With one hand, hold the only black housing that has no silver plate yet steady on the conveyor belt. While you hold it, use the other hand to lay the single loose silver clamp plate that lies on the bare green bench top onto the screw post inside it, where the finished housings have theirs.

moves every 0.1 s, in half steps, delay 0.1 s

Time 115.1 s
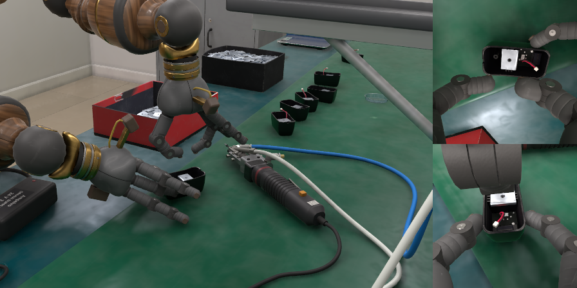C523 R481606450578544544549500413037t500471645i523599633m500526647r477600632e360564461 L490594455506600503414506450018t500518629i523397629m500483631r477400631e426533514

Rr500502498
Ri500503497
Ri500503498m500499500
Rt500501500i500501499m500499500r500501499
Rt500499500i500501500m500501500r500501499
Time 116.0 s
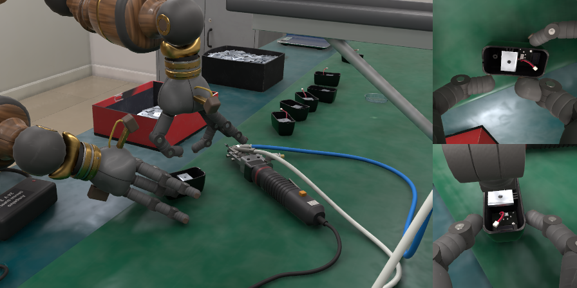C523 R481606450578544544549500413044t500468645i523598633m500530647r477597634e360564461 L490594455505600503414506450018t500518629i523397629m500483631r477400631e426532514

Rt500495500i500503497
Rt500496500i500504496m500504499
Rr500503497
Ri500504496
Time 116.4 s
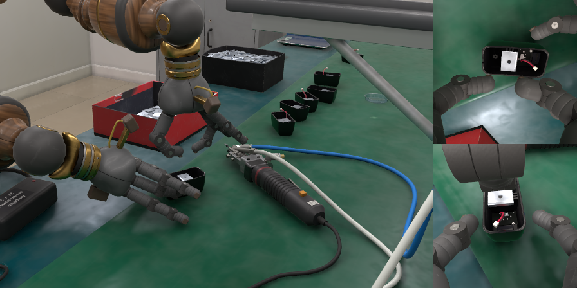C523 R481606450578544544549500413055t500463645i523598633m500536646r477601631e360564461 L490594455505600503414506450018t500518629i523397629m500483631r477400631e426532514

Rr500502498
R498498500
R492494497
R485492491
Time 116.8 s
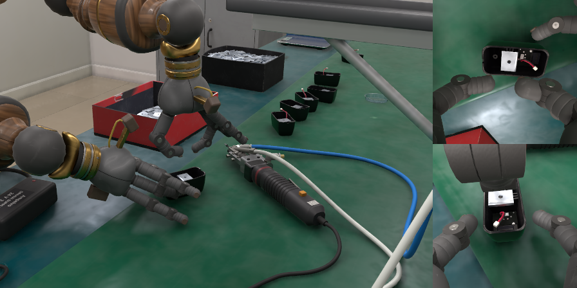C523 R481605450578544544549500413055t500463645i523597634m500536646r477602629e359564462 L490594455505600503414506450018t500518629i523397629m500483631r477400631e426532514

R479488486i500504496
R473484484
R470478477
R471472464
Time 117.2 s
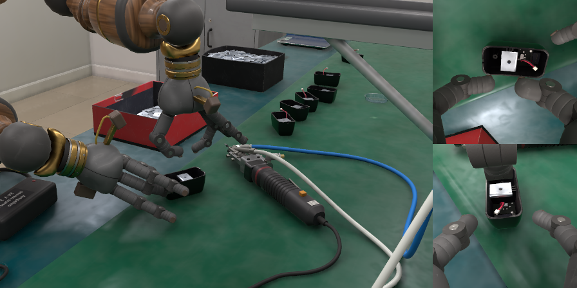C523 R475602445578544544549500413055t500463645i523597634m500536646r477602629e354566460 L490594455505600503414506450018t500518629i523397629m500483631r477400631e426532514

R470468455500500500500i500504497
R471464446
R471464442
R473462442i500504496
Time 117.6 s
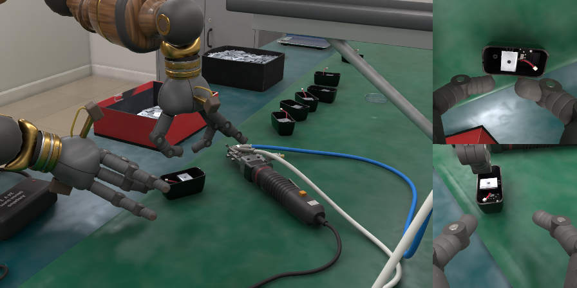C523 R469594434578544544549500413055t500463645i523599632m500536646r477602629e349567453 L490594455505600503414506450018t500518629i523397629m500483631r477400631e426532514

R473464444i500504497
R475466448
R478472458
R483478465
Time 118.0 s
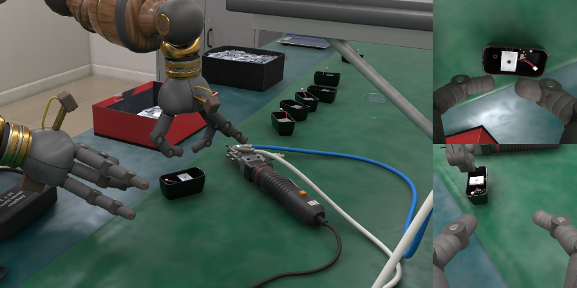C523 R463587423578544544549500413055t500463645i523602630m500536646r477602629e345566444 L490594455505600503414506450018t500518629i523398629m500483631r477400631e426532514

R488482473
R490484481
R493492489
hold
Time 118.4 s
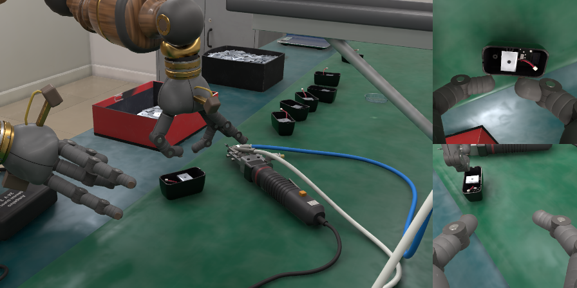C523 R461584418578544544549500413055t500463645i523603629m500536646r477602629e344565440 L490594455505600503414506450018t500518629i523398629m500483631r477400631e426532514

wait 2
Lt500502503i500501501m500498502r500498498
Lt500514512i500508506m500486511r500504503
Lt500533518i500517512m500465517r500512508
Lt500548515i500523514m500455514r500519512
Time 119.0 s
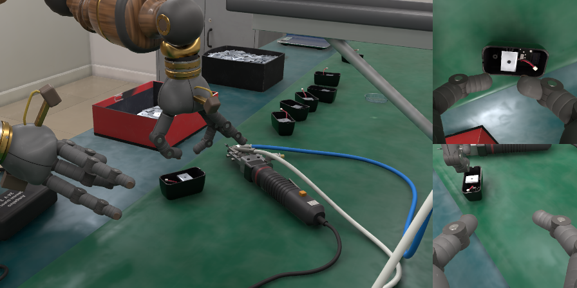C523 R461584418578544544549500413055t500463645i523603629m500536646r477602629e344565440 L490594455505600503414506450040t500529639i523404635m500471642r477406636e426532514

Lt500545507i500521512m500460506r500516509
Lt500529500m500476500r500509504
Lt500516497m500488499r500501500
Lt500507497m500492498
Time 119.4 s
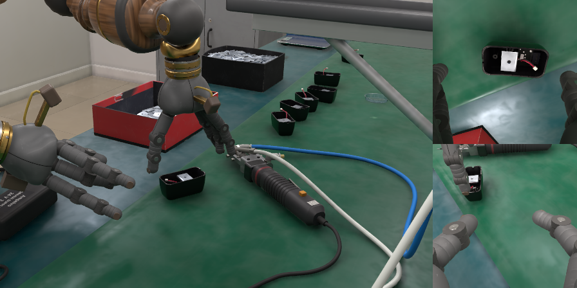C523 R461584418578544544549500413055t500463645i523603629m500536646r477602629e344565440 L490594455505600503414506450123t500571646i523424646m500431648r477426648e426532514

Lt500505498r500496497
L498498502500496500500t500494499i500509500m500507499r500508498
L498498502500488500500t500489500i500513500m500511500r500512498
L500500502500480500500m500511500
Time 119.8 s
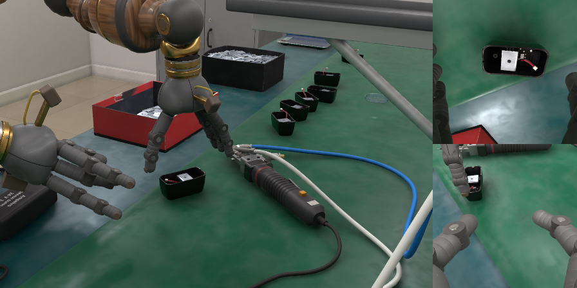C523 R461584418578544544549500413055t500463645i523603629m500536646r477602629e344565440 L490594455505600503416506446117t500569646i523433647m500434647r477434649e426533514

L500500500498474500500t500491499i500510499m500511499r500505497
L498498500498470500500t500493500i500510500m500511500r500509499
L498498502498466502500t500494500i500511500m500511500r500511500
L498498502498464502500t500494500i500511500m500512500r500512500
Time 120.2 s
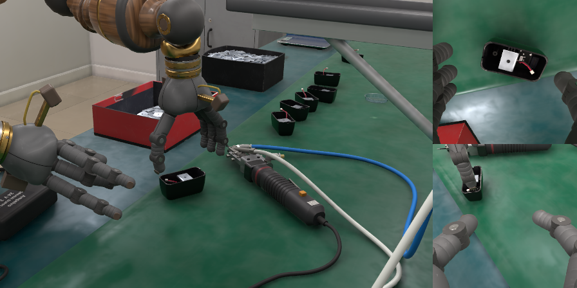C523 R461584418578544544549500413055t500463645i523603629m500536646r477602629e344565440 L489594455504600503430505428095t500560646i523445647m500447647r477445647e426532514

L500498504500462500500t500493500i500511500m500512500r500512500
L500498502500462500500t500492499i500511500m500511500r500511500
L498496500498464502500t500492499i500512500m500512500r500512500
L498498500498464502500t500491500i500512500m500505500r500512500
